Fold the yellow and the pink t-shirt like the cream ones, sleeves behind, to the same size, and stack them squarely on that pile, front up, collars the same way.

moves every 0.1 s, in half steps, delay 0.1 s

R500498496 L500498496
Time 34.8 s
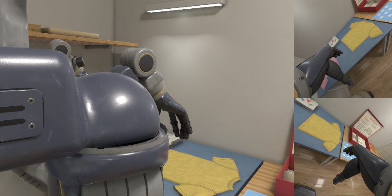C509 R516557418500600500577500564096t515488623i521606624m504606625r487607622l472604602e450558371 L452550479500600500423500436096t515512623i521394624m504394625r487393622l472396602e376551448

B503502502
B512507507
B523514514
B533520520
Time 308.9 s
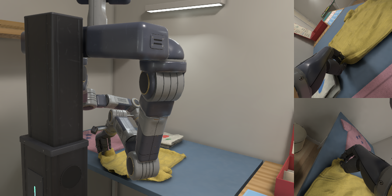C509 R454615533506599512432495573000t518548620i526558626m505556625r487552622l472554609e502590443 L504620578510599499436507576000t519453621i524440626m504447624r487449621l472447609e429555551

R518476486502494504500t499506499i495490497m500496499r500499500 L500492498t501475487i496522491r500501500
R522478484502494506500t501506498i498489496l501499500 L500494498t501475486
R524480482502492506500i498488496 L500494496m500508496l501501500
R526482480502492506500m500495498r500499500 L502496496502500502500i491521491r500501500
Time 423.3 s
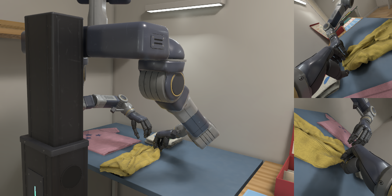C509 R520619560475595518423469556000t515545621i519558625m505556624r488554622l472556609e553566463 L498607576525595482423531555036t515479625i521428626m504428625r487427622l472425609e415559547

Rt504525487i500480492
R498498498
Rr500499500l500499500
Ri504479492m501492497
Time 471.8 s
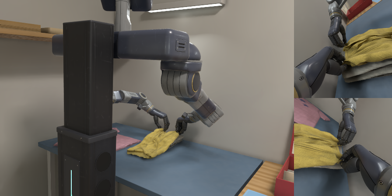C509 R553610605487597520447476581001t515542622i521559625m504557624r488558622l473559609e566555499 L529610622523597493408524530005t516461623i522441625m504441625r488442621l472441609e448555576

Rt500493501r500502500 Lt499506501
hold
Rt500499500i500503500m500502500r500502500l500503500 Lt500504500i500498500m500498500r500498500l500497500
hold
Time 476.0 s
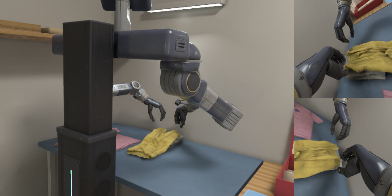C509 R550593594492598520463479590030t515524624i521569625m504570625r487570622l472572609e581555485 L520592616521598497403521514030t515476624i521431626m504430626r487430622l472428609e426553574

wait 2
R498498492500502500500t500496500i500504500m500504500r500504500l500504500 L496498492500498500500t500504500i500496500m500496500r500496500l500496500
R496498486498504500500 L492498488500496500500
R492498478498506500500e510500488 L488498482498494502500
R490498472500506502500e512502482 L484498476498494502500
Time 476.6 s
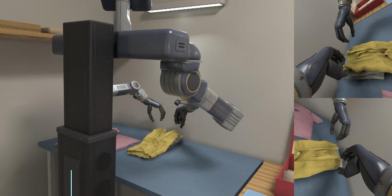C509 R549593591492598519466480592037t515521624i521573625m504573625r487573622l472575609e582555483 L518593614520598497403520511037t515479624i521427626m504427626r487426622l472425609e423554573

R486498468500508502500 L480498470498492500500
R482498464498510502500 L478498466498490500500
R480498460498510502500 L476498464498490502500
R480500456498512502500 L474500462498488502500
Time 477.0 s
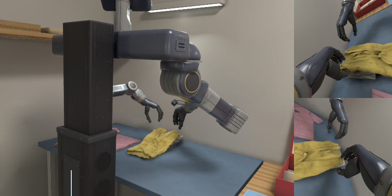C509 R546593584492598519472480594038t515521624i521573625m504573625r487574622l472575609e584558477 L513592608520598497402520504038t515480624i521427626m504426626r487426622l472425609e416557568

R480500456498512502500 L472500460496488502500e462506474
R476500456496512502500 L472498458496488502500e462504474
R474498456498512502500 L472498458498488502500e464508470
R476500456498512502500 L472500458496488502500e466510468
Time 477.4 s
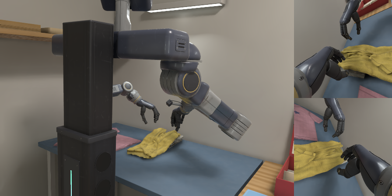C509 R541593576492598518481481596038t515521624i521573625m504573625r487574622l472575609e584563471 L508593600519598497402519495038t515480624i521427626m504426626r487426622l472425609e407559561

R474500458498512504500 L472500458496486502500e468508468
R474500460498512502500 L474500458496486502500
R472498460496512502500e492516488 L474500458498488502500
R472500460496512502500e490514488 L472500458498488502500
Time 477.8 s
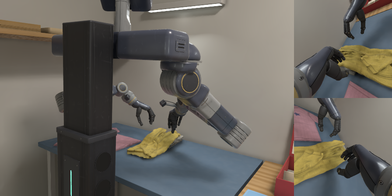C509 R536593567492598517491482598038t515521624i521573625m504573625r487574622l472575609e582568467 L502593591518598496403517484038t515480624i521427626m504426626r487426622l472425609e400561552

R470502460498512502500e484520486 L472502454498486500500
R466504458498512502500e480526488 L472504450498486500500
R464508456498514502500e478528488 L472508450498486502500
R464510458500514500500 L472512450498486502500
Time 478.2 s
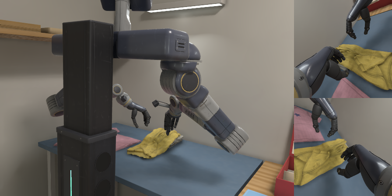C509 R529594558492598516501484599038t515521624i521573625m504573625r487574622l472575609e578573464 L495594581518598497405517473038t515480624i521427626m504426626r487426622l472425609e393564540

R462514458500512500500 L474514448498488502500
R462516458498512502500 L474514450498488502500e470488450
R464518460498512502500 L476516452498486502500e450444478
R466522462498512502500 L478518454498486502500e442408508
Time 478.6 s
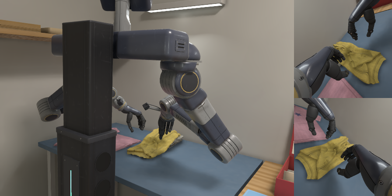C509 R520597549493598517511484598038t515521624i521573625m504573625r487574622l472575609e571580460 L490597570518598498408515463038t515480624i521427626m504426626r487426622l472425609e386560529

R470522466498514502500 L480520460498486500500e454410516
R472522472498514500500 L484522464498486500500e472430516
R476524478498512500500 L488524468498486500500e486454512
R484526484498510502500 L492524476498488500500e494474510
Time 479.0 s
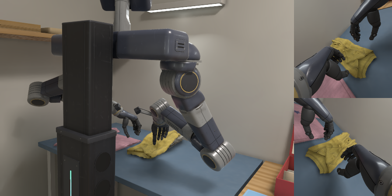C509 R514602542494598516521486597038t515521624i521573625m504573625r487574622l472575609e564584457 L485602562517598498413514453038t515480624i521427626m504426626r487426622l472425609e378545532

R490530488 L494528482498492502500e498492506
R492534490500502500500 L496532486e502502504
R494536492 L498536490500500500500e504508502
R494538494 L498538492e504510502
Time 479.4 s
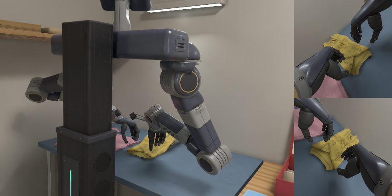C509 R511609540493599516525486596038t515521624i521573625m504573625r487574622l472575609e562586453 L484609558517599498415513449038t515480624i521427626m504426626r487426622l472425609e378544533

R496536496 L498536494e506508506
R498530498 L500532494e506508508
R498522498 L500524496e506506508
R500516498 L500516498e504504506
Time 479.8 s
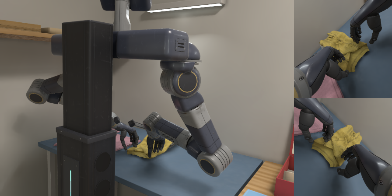C509 R510617540493599516525486596038t515521624i521573625m504573625r487574622l472575609e563586452 L484617557517599498415514449038t515480624i521427626m504426626r487426622l472425609e380546534

Le502502504
hold
hold
hold
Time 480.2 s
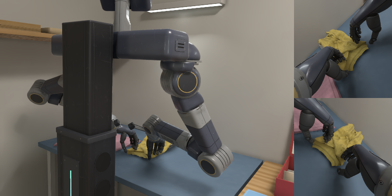C509 R510618540493599516525487596038t515521624i521573625m504573625r487574622l472575609e563586452 L484618557517599498415514449038t515480624i521427626m504426626r487426622l472425609e380546534

hold
R500500496
L500500498
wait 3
R498500500 L500502500
R498502502 L498502500e502494508
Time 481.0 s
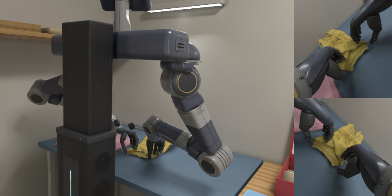C509 R510618540493599516525486596038t515521624i521573625m504573625r487574622l472575609e563586452 L484619557517599498415514449038t515480624i521427626m504426626r487426622l472425609e380546535

R496502502 Le500494506
R496502502
R498502500
hold
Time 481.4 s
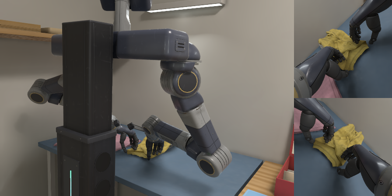C509 R510619540494599516525487596038t515521624i521573625m504573625r487574622l472575609e562586452 L484619558517599498415513449038t515480624i521427626m504426626r487426622l472425609e380546535

hold
hold
R500502498 L502502498
R500504498 L502504498
R500504498 L500504498
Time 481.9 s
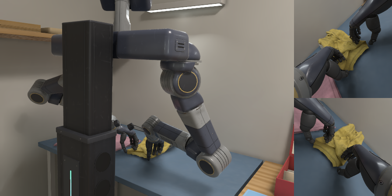C509 R510620541493599516525487596038t515521624i521573625m504573625r487574622l472575609e562586452 L484620558517599498415514449038t515480624i521427626m504426626r487426622l472425609e380546535

R500504500 L500504498
R500504500 L502504498
R500506498 L502506498
hold
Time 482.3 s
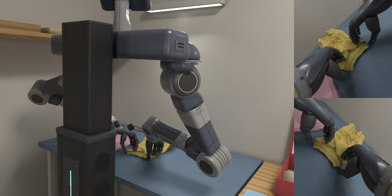C509 R509620541493599516525486596038t514521624i521573625m504573625r487574622l472575609e562586452 L484620557517599498415514449038t514480624i521427626m504426626r487426622l472425609e380547535

hold
Rt501499500 Lt502500501
Rt501502500i500497500m500497500r500497500l500498500 L500504500t502497501i500502500m500503500r500503500l500502500
R500504502t501505500i500498500m500498500r500494500l500495500 Lt502493499i500504499m500503499r500507500l500506500
Rt501512498i499494499m500497499 L502504500t502484496i500509498m501505498r500507500l500507500
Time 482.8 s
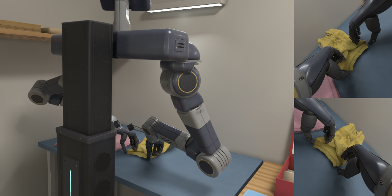C509 R509620541493599515525487596036t515521624i521572625m504572625r487572622l472574609e561586452 L484620557517599498415513449037t514480625i521428626m504428626r487427622l472426609e380547536

R502504502t502523494i499490497m500495498r500496500l500496500 L504504502t503474493i500514497m501507498r500506500
R502502504t502523493i499488497m500493498r500497500l500497500 Lt503473491i499514496m500508498l501503500
R502500502t503526490i500486496m500491498l500497500 L502500500t502478491i499513496m500508498r500503500l501503500
R500502500i500489497m500492498r500497500l500496500 L502502500t501488495m500508498r500504500l500505500
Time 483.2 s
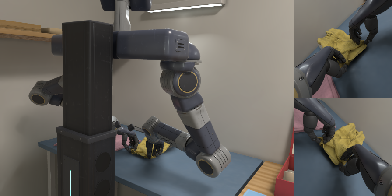C509 R510621542493599516525487596005t517544619i520561623m504566624r487567622l472569609e561587452 L485621558517599498415513449003t517456618i521440623m504435623r487435622l472432609e381548536

R500502500t501512495i500490498m500494499r500496500l500496500 L502504500t500496499i500506499m500504500r500504500
R502502502t501510496m500495499r500495500l500496500 L504504500t499503502i500503500m500501501r500504500l500504500
R502504502r500496500l501496500 L504506500i500504500m500501501r500504500l500503500
R502504502i499489496m500495499r500496500l501496500 Lt500498500i500506499m500502500r500504500l500503500
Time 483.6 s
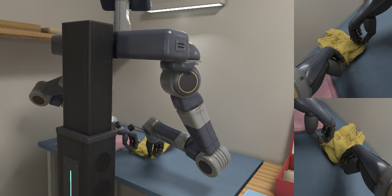C509 R510621542493599516525486596000t517547619i521561624m504561623r487562622l472564609e561586452 L486621558517598498415514449002t517457620i520440624m504439623r487439622l472437609e381549536

R502504502 L502504500t500493498i500507498m500503500l500503500
R502504502t501514493i499487495m500495499r500498500l500498500 Lt501488495i500509497m500504499r500503500
R502504502t502517492i500485495m500494499 L502506500t502481491i500513495m500506499
R502504502t502518491i500484495r500499500l500499500 L502506500t502479489i499515494m500506498r500502500l500501500
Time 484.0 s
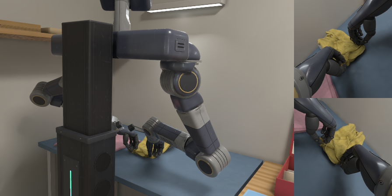C509 R510621543493598516525486596000t517547619i520561624m504559623r487559622l473561609e561587453 L486621559517598499415514449000t517457620i521442624m504442623r487442621l472441609e382549537

R502506502t502519490i500483494m501494498r500499500l500499500 L502506500t502478489i499516494r500502500l500501500
R502506502t502520490m501493498r500498500l500498500 L502506500t502477489i499517494m501506498r500502500l500502500
Ri499483493r500498500l500498500 Lr500502500
Rr500498500l500498500 Lt503477488i499518493m501507498r500502500l500502500
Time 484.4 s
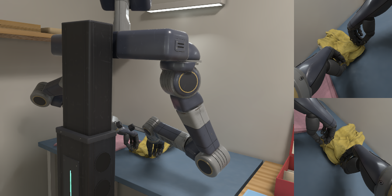C509 R510621544493598516525486596000t517547619i521560625m505558623r487557622l473559609e561587453 L487621559517598499415514449000t517456621i521442625m504443623r487444621l472442609e382549537

Rt502520489i499482493m500493498 Lt503476487i499519492m500508497r500503500l500502500
Ri499482493r500499500l500499500 Ll500502500
L498508500m500508497
Rt502521489m500493498r500499500l500499500 Lt503475487
Ri498482493
Rm500492498r500499500l500499500 Li499520492r500502500l500501500
R502506500t503522488r500499500l500499500 Lm501508497
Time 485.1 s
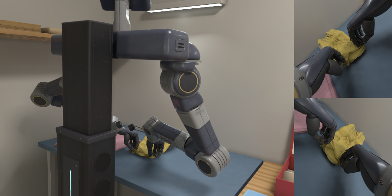C509 R510621544493598516525486596000t517548620i522559625m504557624r487554622l472556609e561587453 L487621559518598499415515449000t517456621i520442625m504444624r487446622l472446609e382549537

Ri498481492r500499500l500499500 Lt503475486
Rm501492497r500498500l500499500 Lt503474486m501509497l500501500
R502506500t503523488m501492497l500499500 L498508500i500521492r501502500
R502500500 L498502500
R504494502498500502500 L500496502i497521491r500502500l501501500
R506488504t503523487i498480492m500491496l500499500 L502488504496500500500t502473486i492517492m500510496r500503500
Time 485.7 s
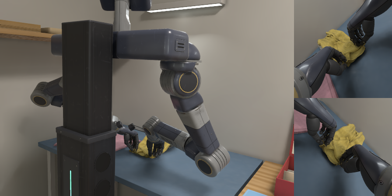C509 R510620544493599516525486596000t517548621i522559625m504557625r487553622l472555609e561587453 L487620559517598498415514449000t518456621i529446625m505445625r488448622l472446609e382549538

R504482502500500502500m500490496 L504482504496500500500i490515493l500502500
R504480502500500502500r500499500 L504480502t502480490i491511495m500509496
R504480502500500502500t503523487i497480492l500499500 L502480502498500500500t502488495i495510496m501507497
R504480502500500502500 L504480502496500500500t505492497i500511496m501508497r500501500
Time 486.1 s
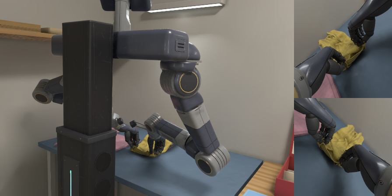C509 R511617545492599515525488596000t517549620i522558625m503555625r487552622l472554609e561586454 L488617561517598496415513448000t512453621i521444626m503442626r488450622l472448609e382544542

R504480504500500502500i499480491m502491496r500499500 L504482504
R504484504500500502500i503478491m502490496r500499500l500499500 L504484504498500500500
R504488500500500502500i503477490 L502488502t504491497
R502494498t501520488r500499500l500499500 L500492500
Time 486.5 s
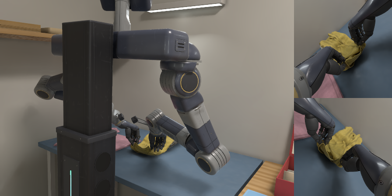C509 R512613546490598515526488596000t519553619i518560626m504552624r487551622l472553609e562586456 L488613562517598494415511448000t512454621i522444626m503443627r488451622l472449609e383541546

hold
Rr500499500l501499500
Ri494479491
Rt503514491i495485493
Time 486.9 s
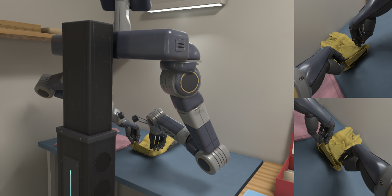C509 R512612546490598515526488596000t516559616i524551623m504548622r487550622l472552609e562586456 L488613562517598494415511448000t512454622i522444626m503442627r488451622l472449609e383540546

Rt503512492i495489495
Rt503510494i495494497m500497499
Rt503510494i496493497r500501500l500501500
Ri499490495
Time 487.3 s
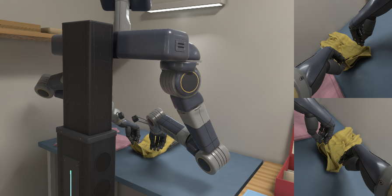C509 R512613546490598515526488596000t513562615i521547622m504549622r487550622l473552609e562586456 L488613562517598494415511448000t512454622i522444626m503442627r488451622l472449609e383540546

Rt505506496i499492496m501498499r500502500l500502500 L500502496
R500500496t504493503i500500499m501503500r500505500l499505500 L498504494502498500500
R498500494t502475510i502511502m500510502r500510500l498510500 L494506492504496502500
R498500494500502500500t500469511i502516502m500511502r500511500l500508500 L492506488504496502500
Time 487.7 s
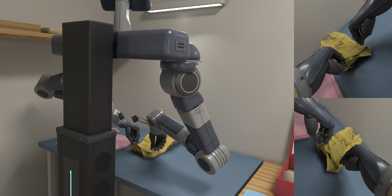C509 R512613546490598515526488596000t513562614i520547622m503550622r488553622l472555609e562586455 L488614562517598495416512447000t512454622i522444626m503442627r488451622l472449609e382543543

R498502492t500468511i502517502m500512502l500508500 L494506488504496502500
R496504492i503519502m499514503r500507500l501507500 L494508488504496502500e496514482
R496502492500502498500t499468511i502518504m499514504r500504500 L494508490t504493498i498509497m501507497r500499500e498506488
R498502492t499468511i503519505m499514504r500505500l500506500 L494506492502498502500t503501500i499504498m501503497r500495500l500495500e498506490
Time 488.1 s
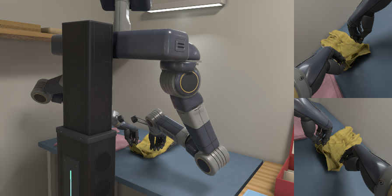C509 R512613545490598515527489596000t514560615i522552619m503555622r487564622l472566609e560587455 L486615560516599498417512445000t512454622i522444626m503442627r488451622l472449609e381546538

R496502492t498467509i503515504m500511502 L496504494t503512502i499495499m501496498r500488500l500488500e498502496
R496502492500502500500t500482502i500508502m501508501r500505500l500505500 L496500494502498500500t503516502i499492499m501493498l500487500e500494504
R496502492500502498500r500504500 Lt502514502m500494500r500492499e500490508
R496502492500502498500t501493500i498505501m501505500r500505500l500505500 L498498496t500512501i500491500m500492500r500491499l500491500
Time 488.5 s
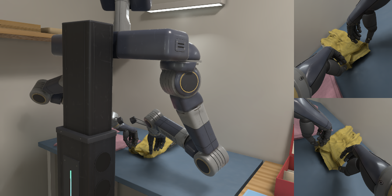C509 R511614543491599515528488595031t512524625i524571625m503570625r487569622l472572609e560587454 L485616559515599500418512444013t515466624i521439625m504438625r488440622l472437609e381545538

R496502492t501495500i498504500m501505500r500505500l500505500 L498498496i500493500m500494500r500491500l501492500
R496504492500502500500i499504500r500504500l500505500 L496496496t500508500i500492500m500492500r500489500l501491500
R498502492500502498500t501495500i499504500m500505500r500505500l500505500 Lm500494500l500494500e500488510
R498502492t501496499 L498498496t500507500i500493500m500493500r500492500l500493500
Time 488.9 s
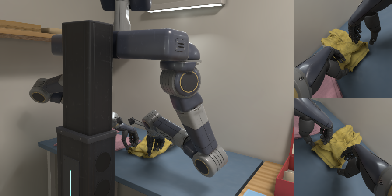C509 R510615542493599514530488595042t513519625i522576625m504575625r487575622l472577610e559587454 L484616559515599500418512444032t515477624i521430625m504430625r488429621l473427609e381544539

R498502494t501495499i499504500m500505500r500505500l500505500 L498498496t500506500i500494500m500494500r500494500l500494500
R498502494500502500500t501497499 L498498496t500508500i500492500m500493500r500493500l500493500
Rt501498500 L498498496l500495500
hold
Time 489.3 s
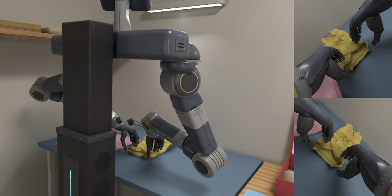C509 R509615541493599514530488595051t514514624i521580625m504580625r487580622l472583610e558588453 L484616558515599500418512444048t515485624i521421625m504422625r488421621l472419609e380543539

Lt500501500
hold
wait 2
R502500500t500498500i500502500m500502500r500502500l500502500 L500500498t500502500i500498500m500498500r500498500l500498500
R502504502500502500500 L502502500500498500500
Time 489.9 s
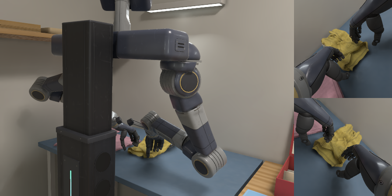C509 R510615541493599514530488595053t515513624i521580625m504581625r487581622l472584610e558588453 L484616558515599500418512444052t515487624i521419625m504420625r488419621l472417609e380543539

R500506504r500502500 L502506500500496500500e504504506
R500506504502504500500 L502506500500496500500
R502506504 L500506500
R502506504500502498500 L500506500500496500500e504504504
